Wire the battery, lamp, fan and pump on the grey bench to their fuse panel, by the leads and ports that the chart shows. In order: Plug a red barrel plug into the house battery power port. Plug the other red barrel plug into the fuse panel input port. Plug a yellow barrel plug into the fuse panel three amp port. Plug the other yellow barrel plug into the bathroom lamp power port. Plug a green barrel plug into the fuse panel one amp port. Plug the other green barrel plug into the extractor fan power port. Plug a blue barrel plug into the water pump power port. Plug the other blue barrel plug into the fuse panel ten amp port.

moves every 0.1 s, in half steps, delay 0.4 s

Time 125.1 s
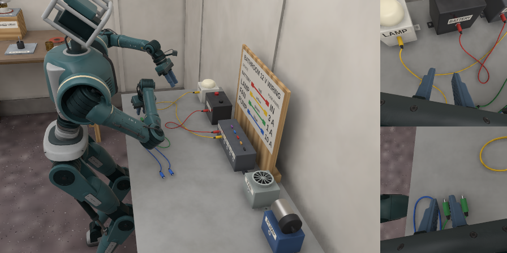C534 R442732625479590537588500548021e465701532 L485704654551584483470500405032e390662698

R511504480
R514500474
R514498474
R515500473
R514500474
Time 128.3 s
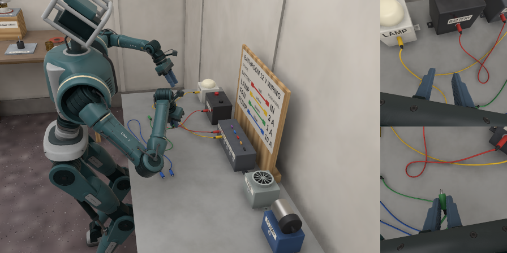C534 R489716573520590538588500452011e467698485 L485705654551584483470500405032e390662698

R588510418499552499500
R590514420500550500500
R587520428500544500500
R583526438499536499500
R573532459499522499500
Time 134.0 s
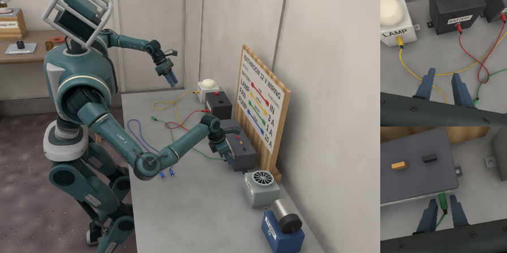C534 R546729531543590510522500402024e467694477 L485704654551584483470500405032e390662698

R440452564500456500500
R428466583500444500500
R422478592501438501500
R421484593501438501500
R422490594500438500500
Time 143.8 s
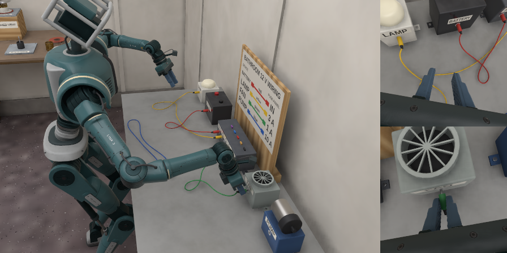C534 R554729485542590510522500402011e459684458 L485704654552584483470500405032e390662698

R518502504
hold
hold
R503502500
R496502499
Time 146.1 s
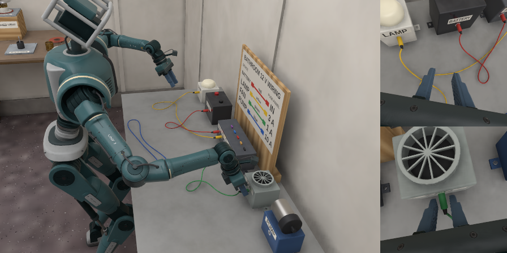C534 R555730486543590510522500402023e460684459 L485704654551584483470500405032e390662698

R435450532500538503500
R421464543500548503500
R413476552500552503500
R410484555500552503500
R409492556500552503500
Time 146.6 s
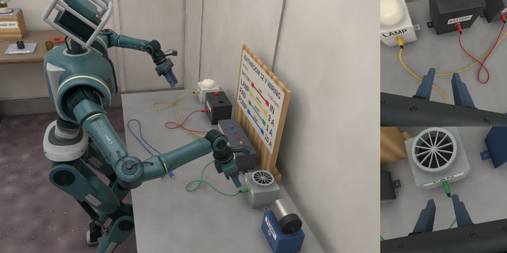C534 R547718488543590504509500400032e457681454 L485704654551584483470500405032e390662698

R409496556500552503500e519514524
R407502558499552504500e530500524
R407506558500550503500e536494529
R410510558500550503500e543484531
R414512556500548503500e553456529
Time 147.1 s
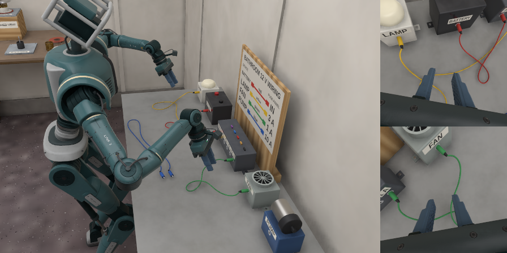C534 R523713502539591484462500407032e455683454 L485704654551584483470500405032e390662698

R416518552500548503500e557442530
R416524549500548503500e554450539 L500500500
R427530541500540503500e542472540
R442532530500532503500e529488534
R463534517500520503500e519490521
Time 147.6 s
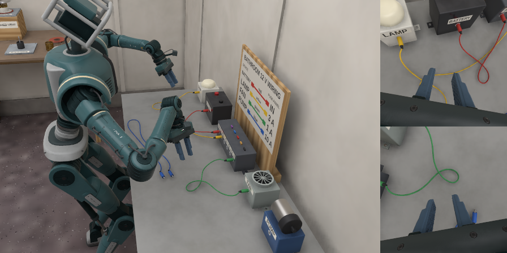C534 R499715517527591469425500433032e465679461 L485704654552584483470500405032e390662698

R480532506e510486507
R492520500e503490500
R499508499
hold
hold
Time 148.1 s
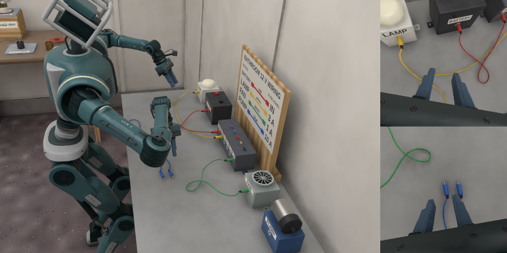C534 R483723525517591463410499457032e475671470 L485704654551584483470500405032e390662698

R503522491501500499500
R507546482
R508554477
R507550479501498499500
R504538484
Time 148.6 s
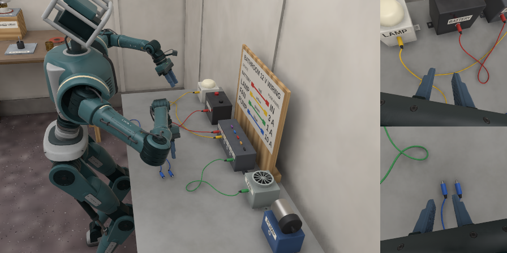C534 R483725524516591463410499457032e475670470 L485704654551584483470500405032e390662698

R504528490
R503514494
hold
R500500500
R500500500500500500468
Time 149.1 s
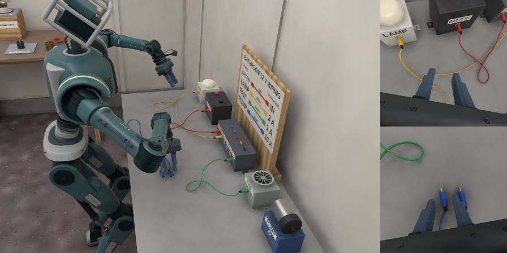C534 R485738519518592464410500456032e471674465 L485704654551584483470500405032e390662698

hold
hold
hold
hold
hold
hold
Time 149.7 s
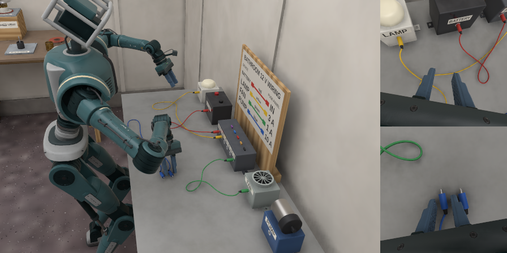C534 R485739519518592464410500456023e470674465 L485704654551584483470500405032e390662698

hold
R504480499
R508460494500496500500
R524442481500480500500
R541434467500464500500
R559436451500454500500
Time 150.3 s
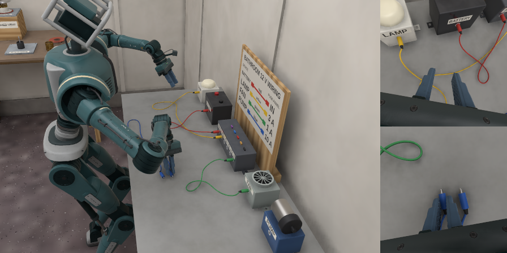C534 R485738519517592464410500456011e470674465 L485704654551584483470500405032e390662698

R570446440500450500500
R580456433500448500500
R584464431500446497500
R585472430500446497500
R585478430499446499500
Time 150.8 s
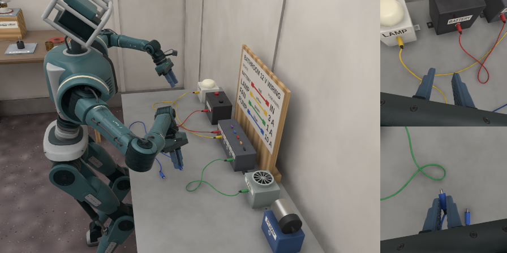C534 R496723510527592470426500433011e466664456 L485704654552584483470500405032e390662698

R587486428500446500500
R585490427501446499500
R581494431500448497500
R576498437500452497500
R564502445499460499500e510496504
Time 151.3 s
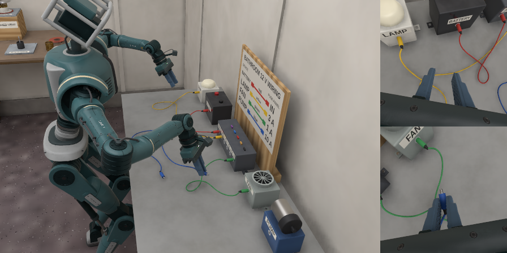C534 R518715492537592486467500406011e451656442 L485704654552584483470500405032e390662698

R552506456499466499500e517496508
R539510468500474500500
R525514480500482500500
R513510490500490500500
hold
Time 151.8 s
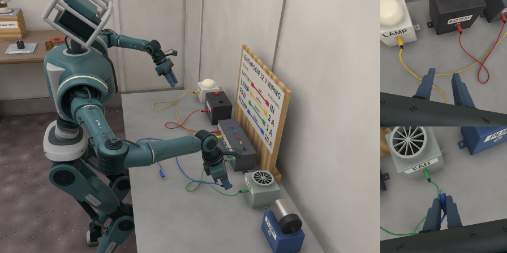C534 R539714474540592504509500400011e448654441 L485704654551584483470500405032e390662698

hold
hold
hold
B500497500
B500491500
B499484500
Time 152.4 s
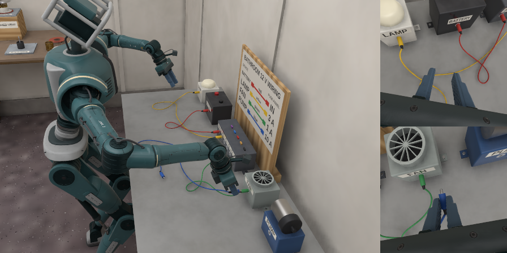C534 R543716471539592509521500402011e451655443 L485704654551584483470500405032e390662698

B498478500
B498473500
B498469500
B498467500
B498466500
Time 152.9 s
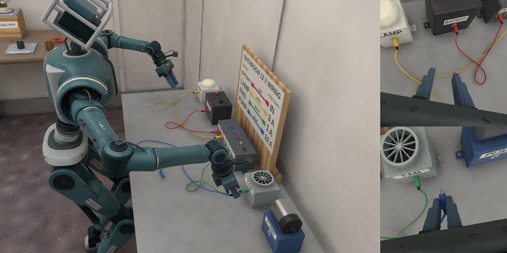C534 R544716466539592508520500402011e452655439 L486704649551584483470500405032e391662694

B498466500
B498467500
B498470500
B498473500
B499478500
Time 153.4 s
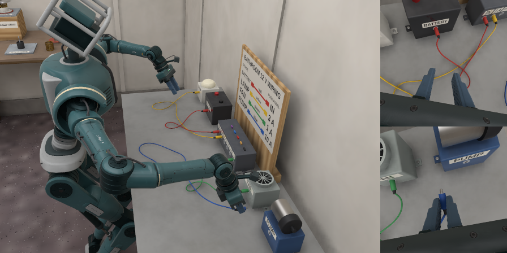C534 R547716449539592508520500402011e454655423 L489704632551584483470500405032e394662678

B499484500
B499491499
hold
hold
hold
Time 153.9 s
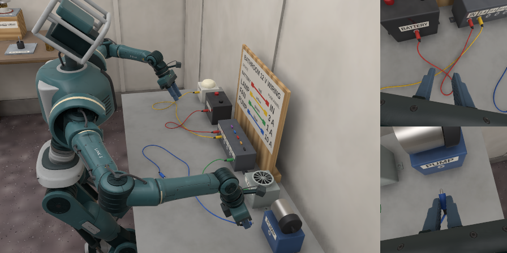C534 R549716434539592509520500402011e457655407 L491704617551584483470500405032e396662662

hold
hold
R513516504
R528532508
R540546511
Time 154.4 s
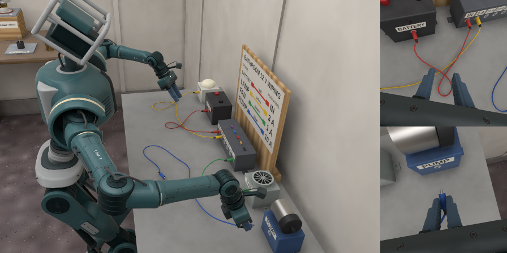C534 R549716433539592508520500402011e457655405 L491704616551584483470500405032e396662660

R544548512
R537542511
R527530507
R514516503
hold
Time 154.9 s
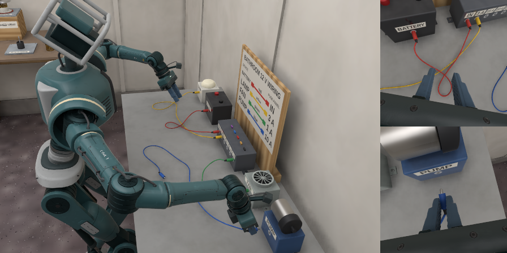C534 R555724434539592509520501402011e462657408 L491704616551584483470500405032e396662660

hold
R500498500500498500500
hold
hold
hold
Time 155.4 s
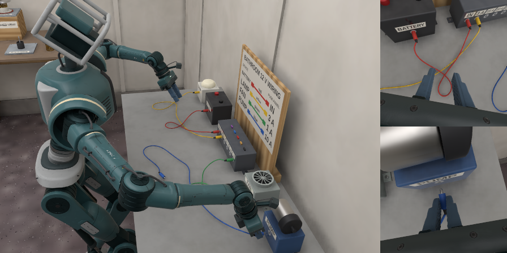C534 R560729436539592508520500402011e468661414 L491704616551584483470500405032e396662660

R504500501
R509502503
R510504504
R511504503
R511502503
R510500501
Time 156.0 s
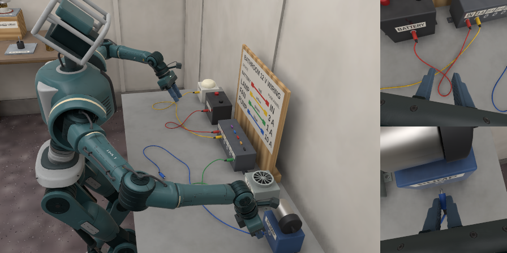C534 R561729436539592509521500402011e468661414 L491704616551584483470500405032e396662660

R510500501
R511498503
R513500504
R516500504
R517500503
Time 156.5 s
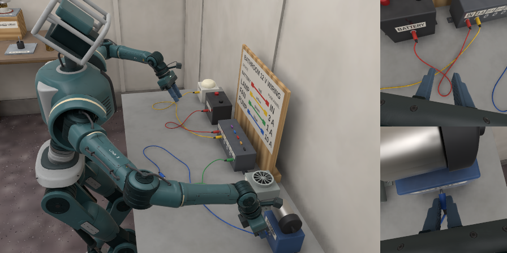C534 R564730437539592509521500402011e471661416 L491704616551584483470500405032e396662660

R518500504
R518500504
hold
hold
R504500501
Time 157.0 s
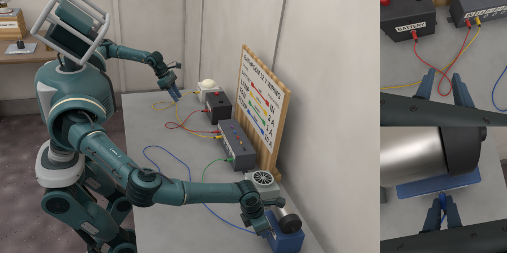C534 R565729437537592509521500402011e473662418 L491704616552584483469500405032e396662660

R497500500
hold
R497500500
hold
hold
R497500500500500500513
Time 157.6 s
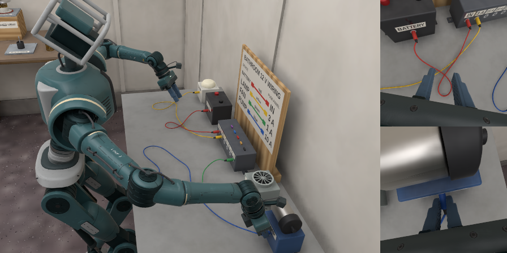C534 R566730437539592509521500402011e473662418 L491704616551584483470500405032e396662660

hold
hold
hold
hold
hold
R490478499500500500508 L495502476500502500500
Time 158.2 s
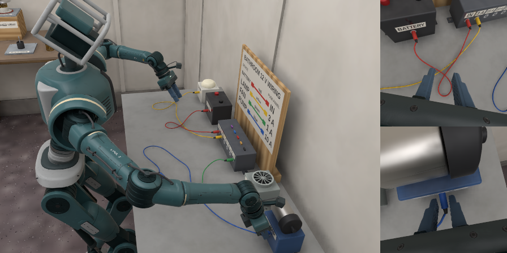C534 R566730437539592509521500402024e472662418 L491704616551584483470500405032e396662660

R480454500 L488504449501506501500
R469434512500496500500 L483506422500512503500
R458428529500490497500 L485508404500518503500
R445436547501482496500 L487510395501520504500
R437450559503478494500 L487510395503520503500
R433464569503476494500 L487510395503520503500
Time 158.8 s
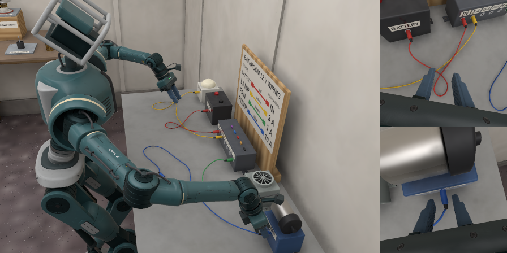C534 R563725437539591509521500402032e470660415 L490705611551584482468500405032e398663660

R433472574503476494500 L486512397501520504500
R433480577503474494500 L483514397501520504500
R432484579506474494500 L480514397501520504500e574528452
R430488580506474494500 L476514398501520504500
R432490579506476494500 L473516401503520503500
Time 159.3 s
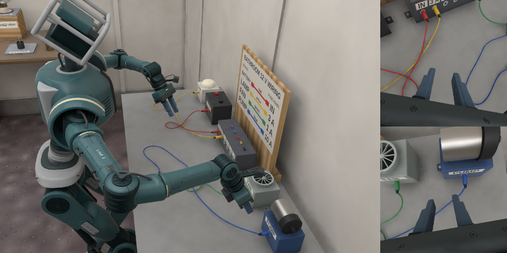C534 R548709450542589516536500407032e459655406 L487708583544586476451500413032e416674654

R437494573504478496500 L470518401503520503500
R444498563504480496500 L468520401500518503500
R457498550503484497500e500492497 L465524401500518503500
R469498537503488497500 L466528406503520503500
R483498520 L473532415503518503500
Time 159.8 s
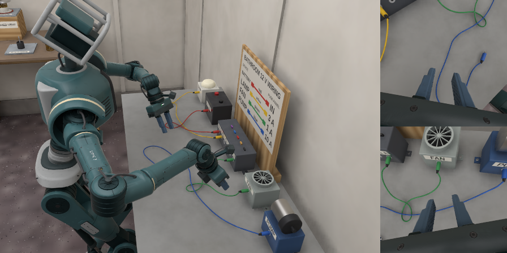C534 R530705471542586529557500418032e453654402 L482712555536588470436500424032e436682639

L481534425501514501500
R500500500 L491534446500508500500
L498530467
L501518484
hold
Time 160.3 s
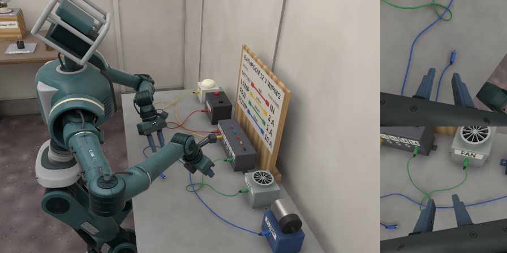C534 R519704482541584536567500425032e452653402 L474719529528590467423500436032e449690619

hold
hold
hold
hold
L500498503
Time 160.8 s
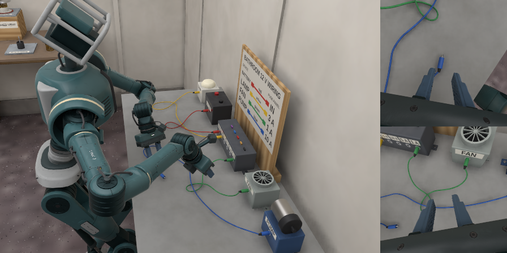C534 R519704482541584536567500425032e452653402 L473726521527590466421500439032e451693612

hold
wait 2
L508524494501500501500
L518548487
L521554484
L518550484
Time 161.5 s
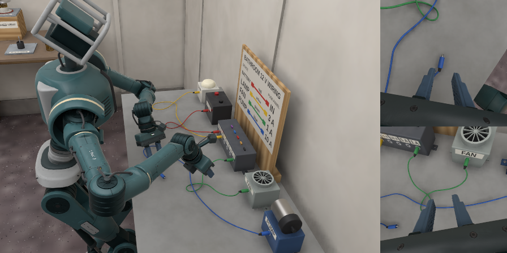C534 R519704482541584536567500425032e452653402 L473725521527590466421500439032e451693612

L513540487
L508528491
L504514496
hold
L501500499499500501500
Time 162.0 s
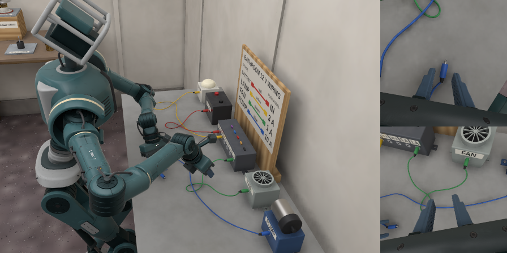C534 R519704482541584536567500425032e452653402 L477737518526591467421500439032e449697610

L501500499499500501467
hold
hold
hold
hold
